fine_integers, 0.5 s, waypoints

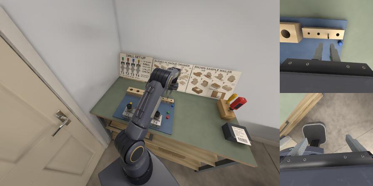R 392 -279 1196, 0 0 -100, 0 -100 0, 110. L 593 397 988, 0 0 -100, 54 -84 0, 20. Base. Head 54 45. Camera 22 66 1597, 42 57 -71, 80 -59 0
39159,-27865,119641,-31407,6,27,11000,59255,39658,98796,30137,8859,-59,1974,0,0,0,9344,7840

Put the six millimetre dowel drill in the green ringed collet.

39110,-27865,119653,-31405,6,18,11000,60437,39788,96248,29945,9661,32,1974,3,-3,-2,9323,7833
